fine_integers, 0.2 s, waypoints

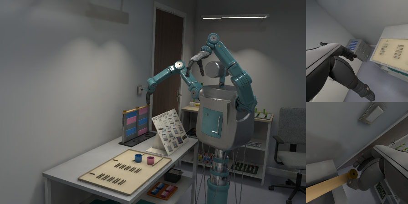R 255 -672 283, 0 0 -100, -46 -89 0, 36, tips 15 21 124, 21 72 125, 4 72 125. L 478 184 624, 0 0 -100, -100 0 0, 96, tips 15 12 123, 21 -106 124, 4 -106 125. Base. Camera 1537 1370 750, -54 -82 -18, -84 54 4
25488,-67225,28306,30529,-7387,1,3572,1470,2115,12434,2146,7177,12508,356,7198,12549,47842,18385,62392,22201,-22185,-46,9600,1520,1198,12310,2118,-10567,12424,410,-10621,12529,0,0,0

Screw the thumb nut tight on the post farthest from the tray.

25430,-67020,28306,31483,493,-62,3633,1486,2026,12440,2136,7261,12505,358,7205,12545,47831,18369,62416,22207,-22195,-41,9600,1520,1198,12310,2118,-10567,12424,410,-10621,12529,3,5,2
